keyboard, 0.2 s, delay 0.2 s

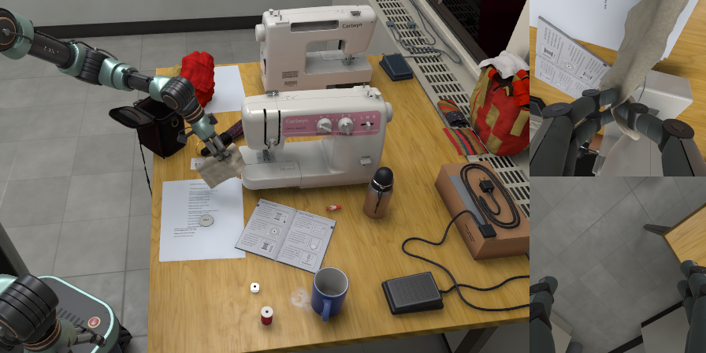R -332 861 348, 0 100 0, 46 0 89, 126, tips 0 -75 146, 12 74 147, -12 74 147. L -101 980 1048, 50 86 -10, -18 22 96, 0, tips 0 6 143, 12 -7 144, -12 -6 145. Camera 1984, 1 72 70, 100 -2 0

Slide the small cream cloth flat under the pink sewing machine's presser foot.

L> d5 f1 s1
